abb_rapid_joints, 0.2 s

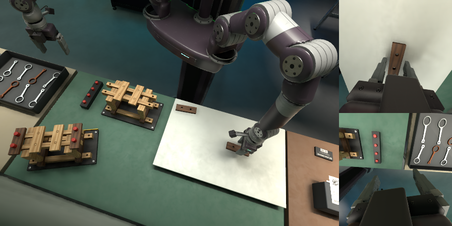R joints 25 49 1 80 0 51 -64, 510 -395 225, 0 0 -100, 64 -77 0, 94. L joints 64 46 32 94 1 8 46, 214 502 32, 0 0 -100, 93 37 0, 48. Torso joints 878. Base. Camera 650 388 819, -38 -28 -88, -67 74 5
T_ROB_R: MoveAbsJ [24.7,48.7,0.8,79.8,-0.1,50.6,-64.3], vmax, fine, tool0;
T_ROB_R: g_MoveTo 94.0;
T_ROB_L: MoveAbsJ [64.1,46.2,32.1,93.9,1.2,8.0,46.2], vmax, fine, tool0;
T_ROB_L: g_MoveTo 48.0;
Set_torso [878.5];
Set_base [0.0,0.0,0.0];

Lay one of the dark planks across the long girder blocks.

T_ROB_L: MoveAbsJ [64.2,46.6,32.1,93.6,1.1,7.9,46.6], vmax, fine, tool0;
Set_base [0.1,0.0,0.0];
